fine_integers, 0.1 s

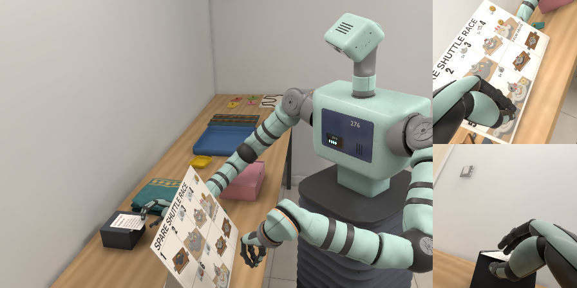R 621 -372 82, 88 13 -46, 46 -51 73, 24, tips 13 21 105, 18 57 106, 3 57 105. L 515 75 157, 0 0 -100, -31 95 0, 0, tips 12 -36 104, 19 -42 105, 3 -41 105. Base. Camera 979 665 821, -49 -77 -40, -83 56 -6
62119,-37250,8239,20212,12570,13353,2374,1259,2103,10451,1773,5741,10553,335,5734,10542,51469,7485,15676,-4866,31031,-42,0,1161,-3565,10360,1879,-4174,10519,298,-4093,10525,0,0,0

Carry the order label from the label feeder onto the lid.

63337,-38422,8132,20184,12561,13359,2336,1281,2126,10463,1772,5739,10554,331,5761,10510,51473,7460,15669,-4867,31033,-37,0,1247,-3831,10242,1835,-3976,10444,310,-4025,10500,-5,2,-3
